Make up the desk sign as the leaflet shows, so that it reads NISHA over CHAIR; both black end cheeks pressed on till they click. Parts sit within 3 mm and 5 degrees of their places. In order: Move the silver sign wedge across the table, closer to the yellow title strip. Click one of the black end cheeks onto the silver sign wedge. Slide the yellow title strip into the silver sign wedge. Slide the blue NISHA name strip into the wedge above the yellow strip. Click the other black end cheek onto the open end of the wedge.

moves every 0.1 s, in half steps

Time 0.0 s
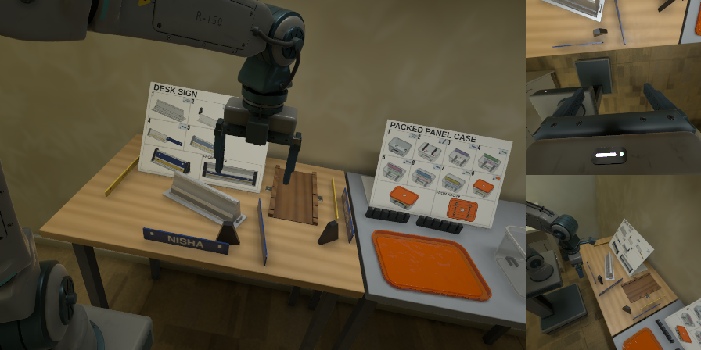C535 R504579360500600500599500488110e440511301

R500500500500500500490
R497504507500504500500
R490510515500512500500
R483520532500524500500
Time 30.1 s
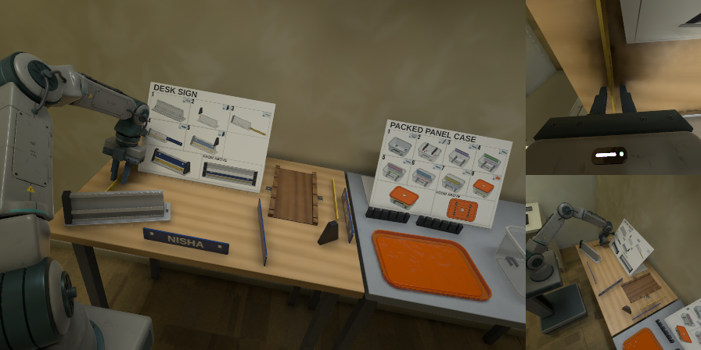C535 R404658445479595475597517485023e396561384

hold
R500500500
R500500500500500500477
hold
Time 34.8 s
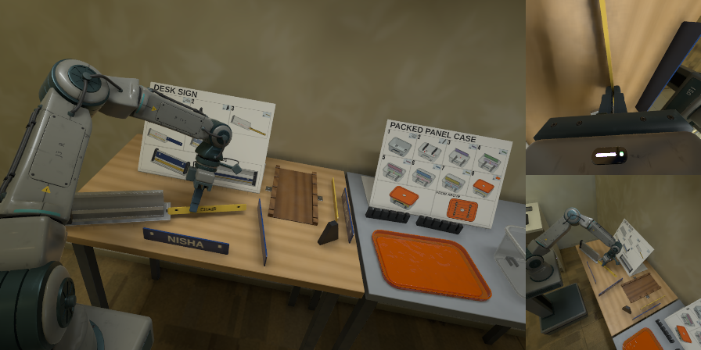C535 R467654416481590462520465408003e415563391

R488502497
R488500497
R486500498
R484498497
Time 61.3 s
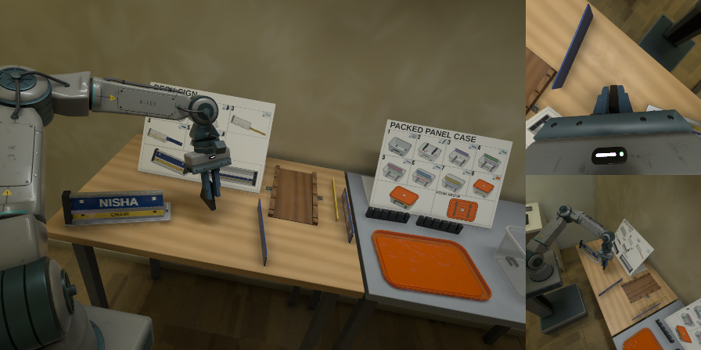C535 R480635410519594472418500443015e390568386

R392514504500546500500e442526481
R396516504499544502500e449528482
R416520504499536502500
R439520502499526502500
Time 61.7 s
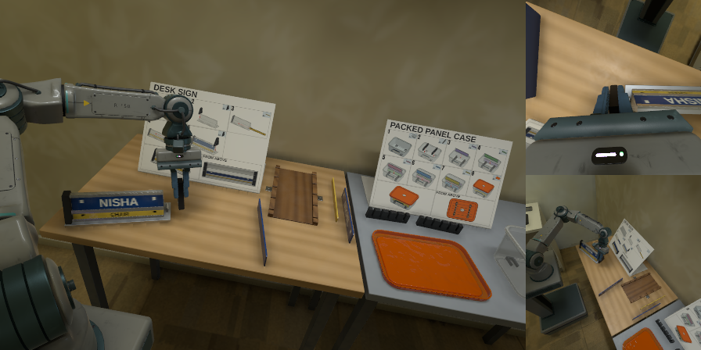C535 R459638411510594468405500470015e379573382

R466518501500516500500
R486514502
hold
hold
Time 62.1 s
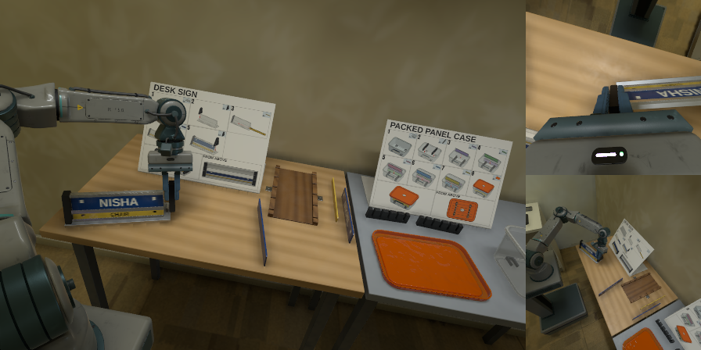C535 R454641411508594467403500477015e377575381

hold
hold
R496500498
R493502497
R487504496
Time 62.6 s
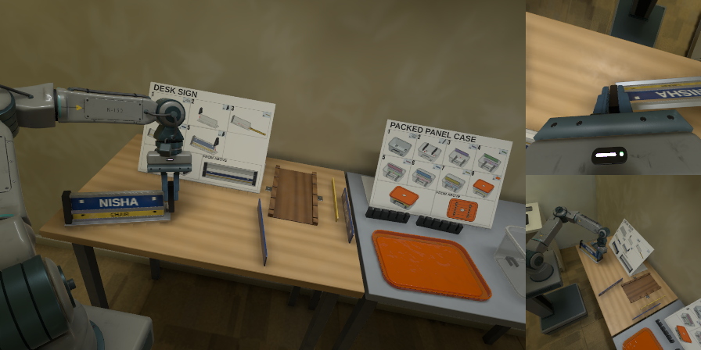C535 R453641411508594467403500477015e377575381

R485506495
R487510496
R489512495502500501500
R493516497
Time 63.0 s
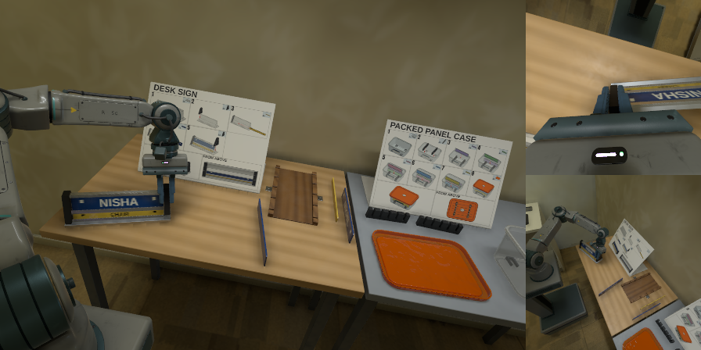C535 R451643410508594468403500477015e374575379

R496518498
R500520500
R502520501
R502518501
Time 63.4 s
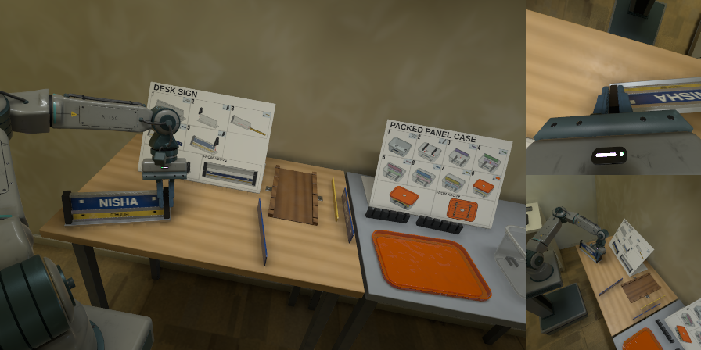C535 R451647410508595468403500477015e374577379

R500518500e499518506
R500522500
R501524498
R501526498
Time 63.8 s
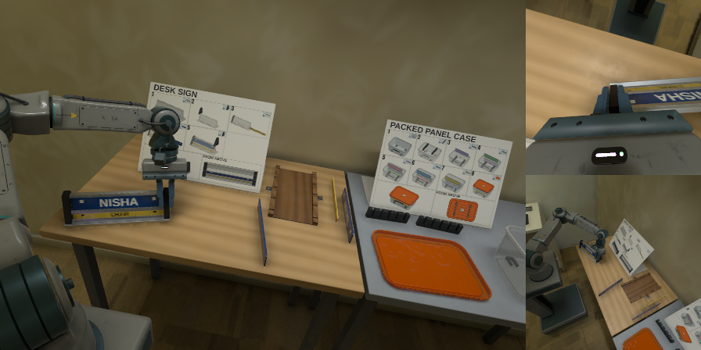C535 R451647410508594468403500477015e374578380

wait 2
R501522498
R501516498
R501508498
R499500497
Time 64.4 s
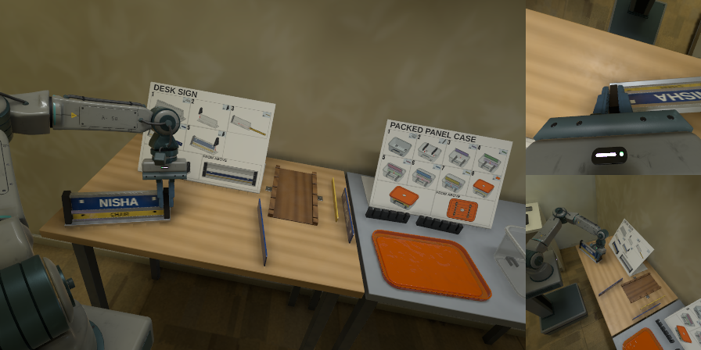C535 R451647410508594468403500477015e374578380

R498498499
hold
R500496500
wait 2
R501496498500500500521
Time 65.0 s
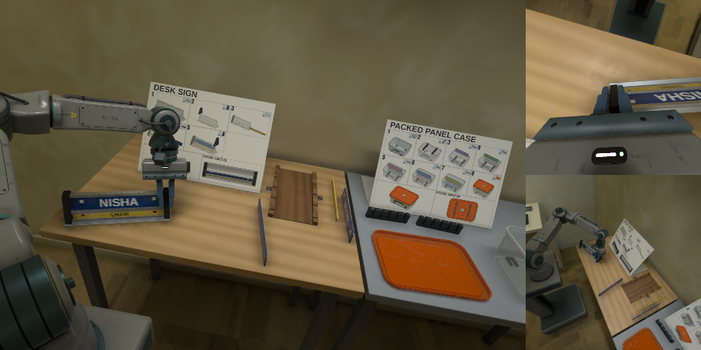C535 R451647410508594468403500477015e374578380

hold
hold
hold
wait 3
R500502500
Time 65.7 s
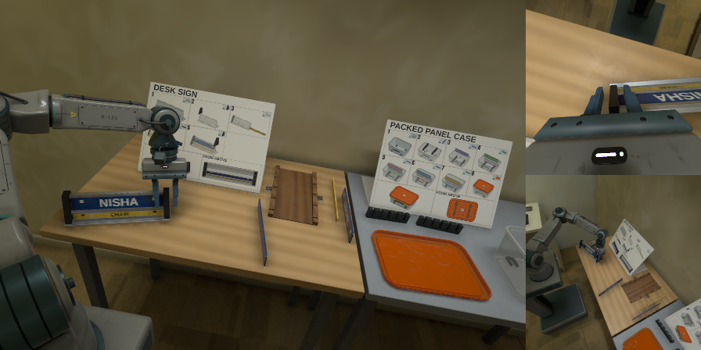C535 R451646410508594468403500477036e374577379

hold
hold
hold
R500494500
R501484503
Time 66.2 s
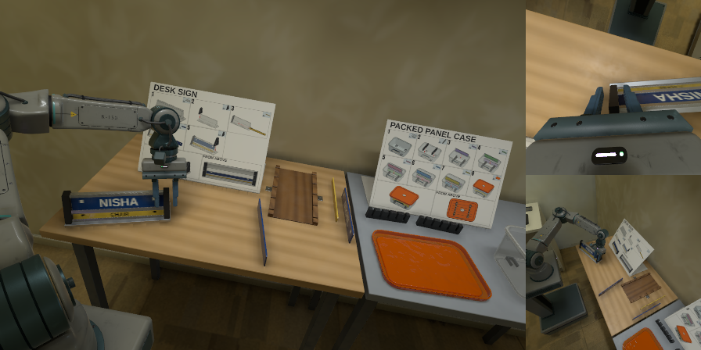C535 R450646410508594468403500477036e374577379

R500466504
R500452504502500501524
R499442493505500503500
R499438479512500503500e491456472
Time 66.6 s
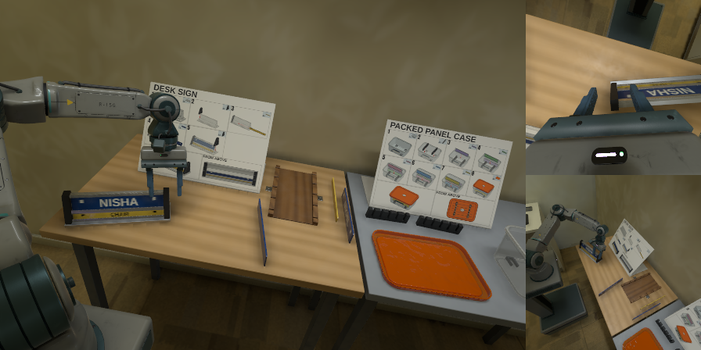C535 R450636410507595471403500477060e374571377

R494436462518500504500e480446455
R487438449524500505500e474438439
R478444440530500508500e468434423
R470448437530500508500e464440414
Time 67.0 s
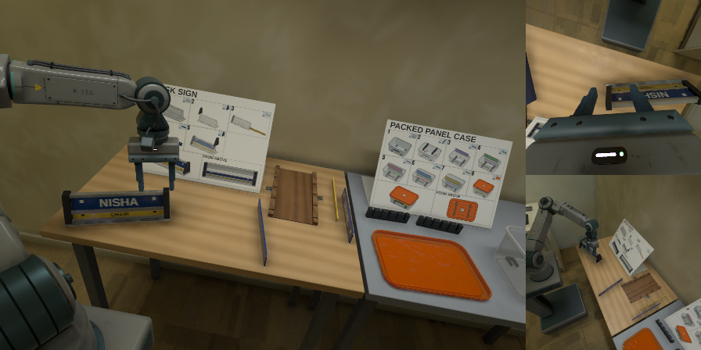C535 R447624399503599489403500477060e369559365

R462452435530502508500
R460456436530502508500
R463462438528500507500
R466468446523500507500
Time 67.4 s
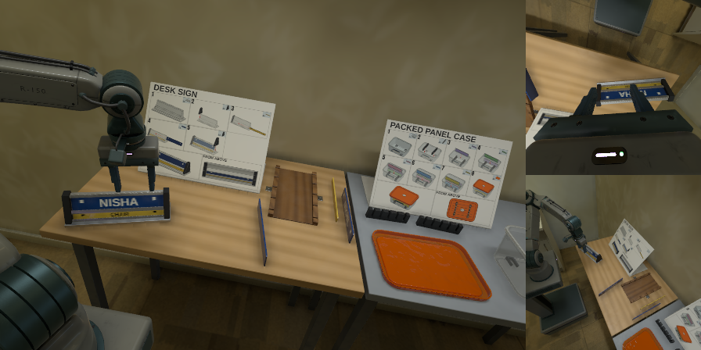C535 R439615386498599510403500477060e362549345

R474478461518500504500
R484486477512500503500
R494492488
hold
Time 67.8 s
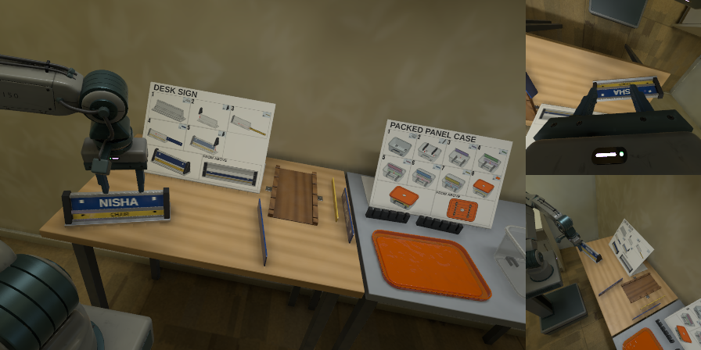C535 R436612382496598518403500478060e358548336

R500500500
hold
hold
hold
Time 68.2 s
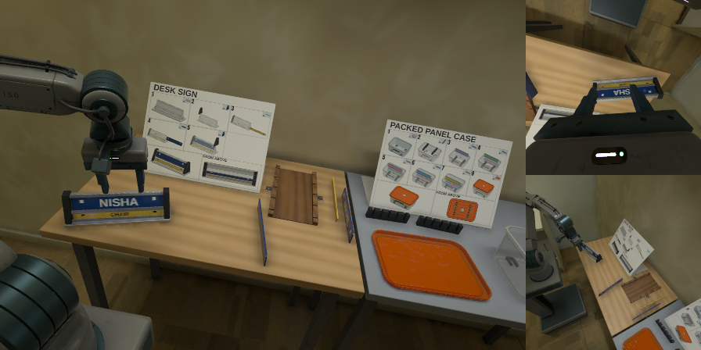C535 R436613382496598517403500478060e358548336

hold
hold
hold
hold
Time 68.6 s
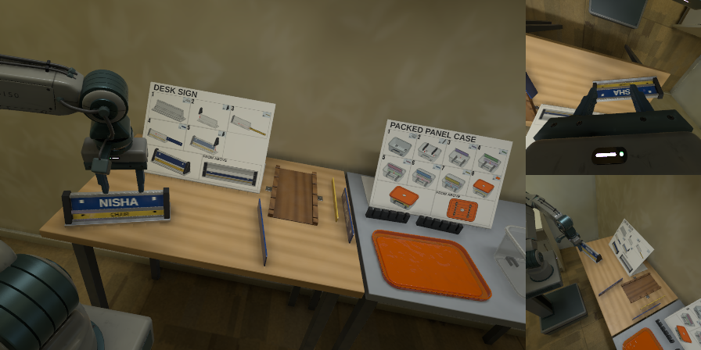C535 R436613382496598517403500478060e358548336

done
